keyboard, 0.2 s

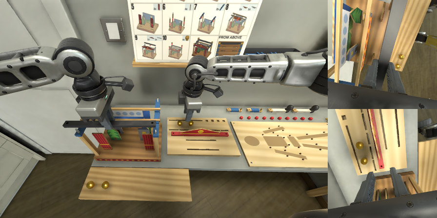R 97 399 339, 0 100 0, 4 0 -100, 32. L -172 323 242, 0 100 -1, 0 -1 -100, 19. Base. Head -7 47. Camera 593, 0 73 68, 100 0 0

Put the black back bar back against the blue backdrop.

R> d39 f33 w5 e1 L> d3 r7 w49 x8
